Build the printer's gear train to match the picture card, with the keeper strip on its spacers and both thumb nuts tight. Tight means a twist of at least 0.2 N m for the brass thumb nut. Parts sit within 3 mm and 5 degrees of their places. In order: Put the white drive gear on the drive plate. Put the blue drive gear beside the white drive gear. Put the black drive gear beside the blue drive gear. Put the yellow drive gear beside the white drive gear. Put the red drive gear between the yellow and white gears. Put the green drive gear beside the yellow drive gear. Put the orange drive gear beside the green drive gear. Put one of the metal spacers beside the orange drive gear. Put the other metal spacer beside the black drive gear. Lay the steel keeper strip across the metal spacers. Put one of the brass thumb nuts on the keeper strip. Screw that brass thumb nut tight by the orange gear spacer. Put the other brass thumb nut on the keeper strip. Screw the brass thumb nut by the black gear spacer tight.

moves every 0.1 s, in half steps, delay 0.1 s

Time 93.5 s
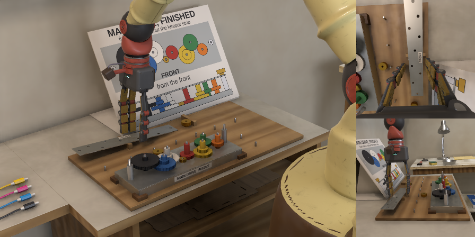C526 R467678595493600494441500581060e522539536

R501506497500500500460
R501500497
hold
R502496496500500500460
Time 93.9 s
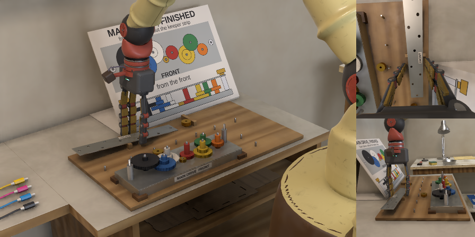C526 R467680595492600494441500581053e522540536

R501496497500500500460
R501498497500500500490
R501498497501500502490
R501498497501500502490
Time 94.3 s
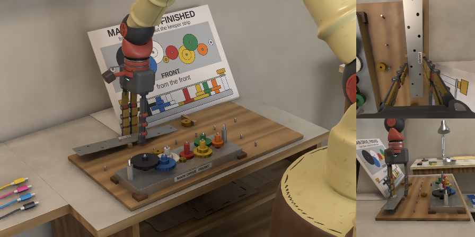C526 R467680595492600494441500581043e522540536

hold
hold
R502498499500500500500
hold
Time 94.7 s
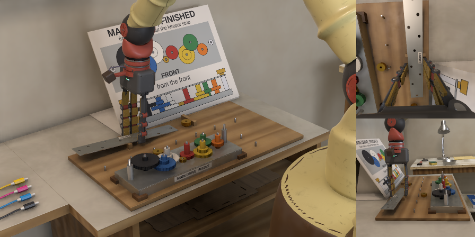C526 R467680595492600494441500581043e522540536

hold
R501484497
R501468497
R501440497
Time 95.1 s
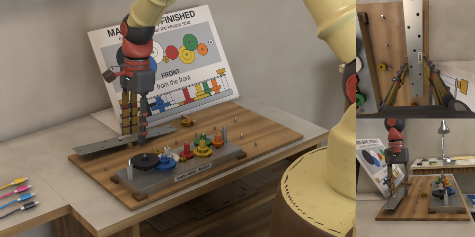C526 R467679595492600494441500581043e522540536

R501418497
R502410496500496500500
R505418492500490500500
R507438489503474501500
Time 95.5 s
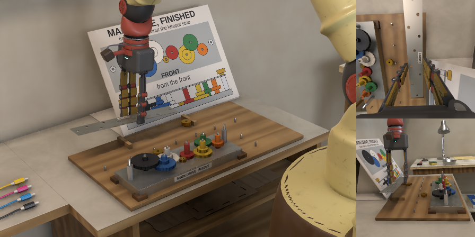C526 R467663595492600495439499580043e525531532

R511458479503458501500
R515478472504444500500
R518490468506436501500
R521496466506432501500
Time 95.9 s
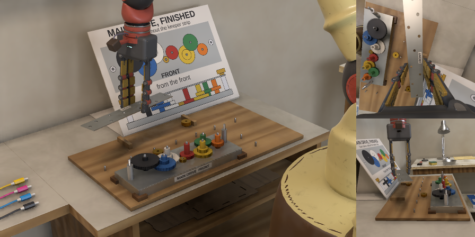C526 R470657591493600495417497556043e528525528

R519494467506432501500
R519494467504432500500
R519496467504432500500
R518496468504432500500
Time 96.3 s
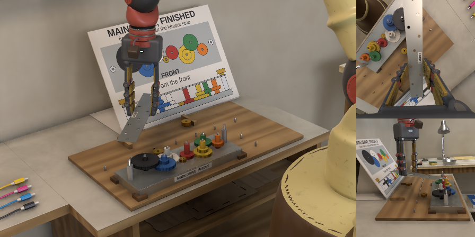C526 R474656584495600496401495509043e530521523

R519496467503432501500
R519496467503432501500
R519496467503432501500
R521496466504432500500
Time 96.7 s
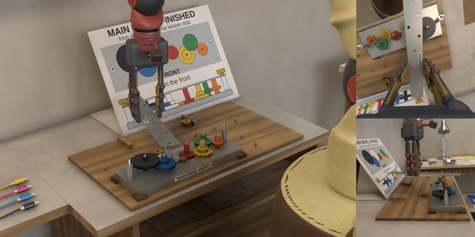C526 R477656578496600497409495460043e532517519

R519494467504432500500
R519496467502432499500
R519496467502432499500
R519498467502432499500
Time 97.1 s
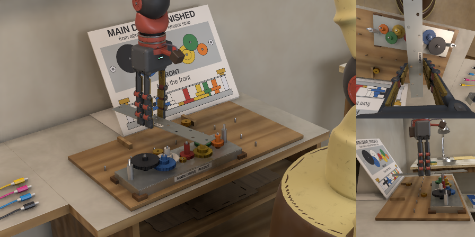C526 R481657571497600497439496421043e534514515

R519494467503432498500
R520494468502432499500
R520496468502432499500
R520498468502432499500
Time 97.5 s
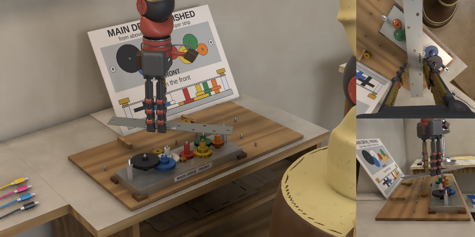C526 R485656564498600498484498401043e536511511

R519496467502430499500
R519494467501432497500
R519496469501436497500
R516498473501446497500
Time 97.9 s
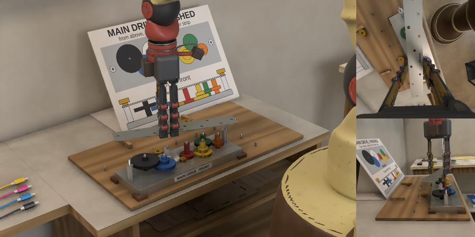C526 R489656558500600499534499406043e538509507

R513500480502458499500
R509510488500474500500
R505520492500486500500
R502520499
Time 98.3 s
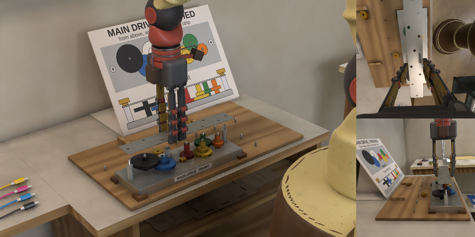C526 R491658554500600499558499418043e538508505

R502514499
hold
hold
hold
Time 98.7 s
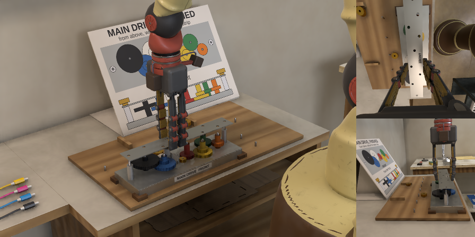C526 R491662554501600500559499419043e537510507

hold
R502496499500498500500
hold
R503498501
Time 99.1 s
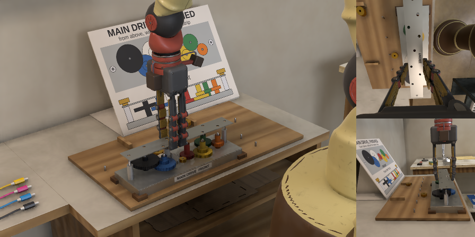C526 R491661554501600500559499419043e537510507

R503502501501500497500
R501506502
R501508502
R503508501
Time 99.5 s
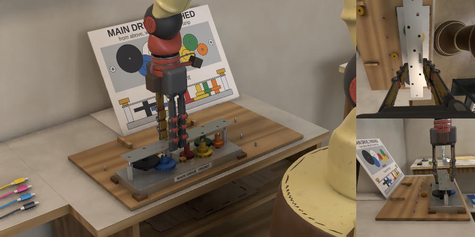C526 R491663554502600500559499419043e536511507

R503508498
R503504498
R502500499
hold
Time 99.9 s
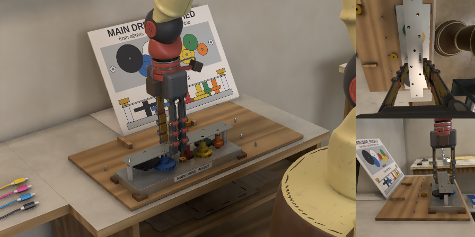C526 R491665554502600500559499419043e535512508

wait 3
R503496501
hold
Re489494509
hold
hold
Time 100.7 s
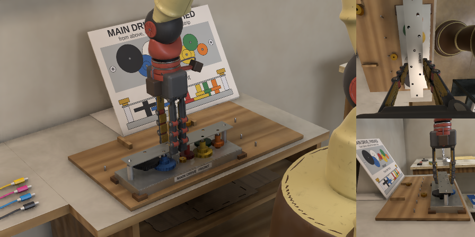C526 R491665555502600500559499420043e535512509

hold
R503498498
R503502498
R503506498
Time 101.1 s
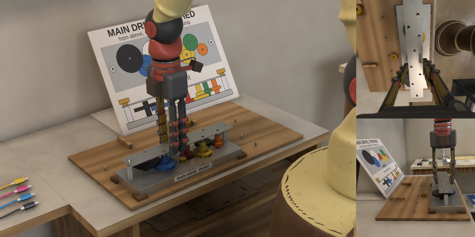C526 R491665554502600500559499419043e535512509

R502506499
R502506499
hold
hold
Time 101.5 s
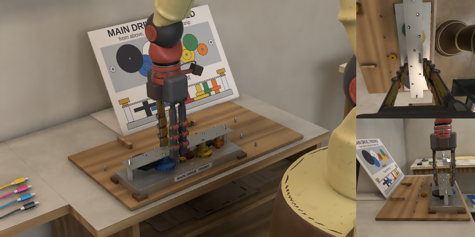C526 R491667554502600500559499419043e534513510

R502498499
hold
R502500499500500500513
hold
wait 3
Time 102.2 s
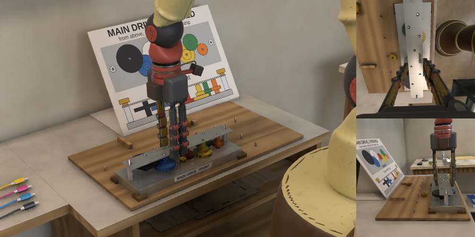C526 R491667554502600500559499419046e534513510

hold
R502494499
R502482499
R503470501501500502493
